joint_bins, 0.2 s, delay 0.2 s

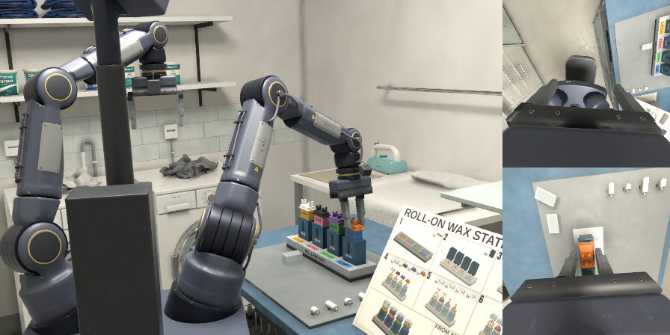R joints 5 29 -56 83 3 66 106, 338 -568 160, -16 -6 -99, -35 94 0, 34. L joints -50 34 2 49 -14 113 48, 374 -55 457, 0 0 -100, 0 -100 0, 110. Torso joints 577. Base. Camera -1096 -148 622, 98 -10 -20, -11 -99 -4

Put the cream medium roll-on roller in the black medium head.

122 121 124 123 123 139 129 79 128 128 128 128 128 128 128 255 128 128 128 128
